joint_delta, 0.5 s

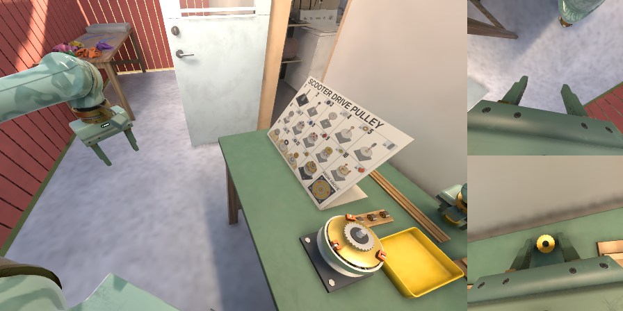R joints 76 51 -85 64 74 -76 -80, 611 -512 19, 30 -40 -87, -81 -59 -1, 49. L joints 97 89 -84 116 132 -117 136, 371 450 182, 0 0 -100, -94 34 0, 67. Torso joints 320. Base. Camera 150 29 520, 67 25 -70, 35 -94 0

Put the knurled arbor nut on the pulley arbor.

R500502501502499501501473 B500500500
